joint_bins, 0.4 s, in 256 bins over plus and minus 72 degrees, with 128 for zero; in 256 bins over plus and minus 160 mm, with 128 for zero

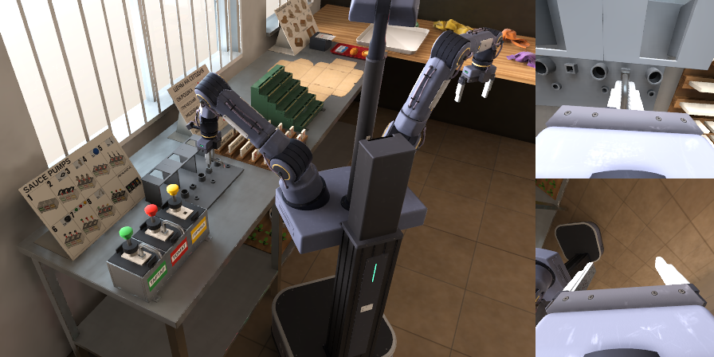R joints 42 -6 -20 87 -11 80 -62, 182 -567 377, 0 0 -100, 0 -100 0, 110. L joints 34 43 14 90 -44 45 52, 488 397 78, 3 4 -100, 71 -71 -1, 11. Torso joints 579. Base. Camera -1102 655 1232, 75 -24 -62, -30 -95 0

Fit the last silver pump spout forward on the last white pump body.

128 128 128 128 128 128 128 255 129 119 130 133 132 132 125 0 128 128 128 128
